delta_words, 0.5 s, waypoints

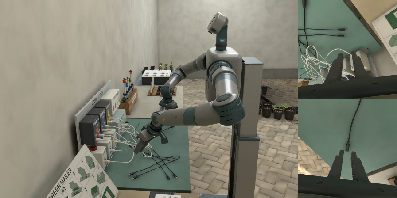R 154 828 1990, 18 97 16, -66 0 75, 22. L -72 692 1284, -43 81 39, -66 0 -75, 25. Base. Camera 887, -1 31 95, 100 3 0

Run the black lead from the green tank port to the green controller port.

R down 23 ccw 1 L right 0 B500500500
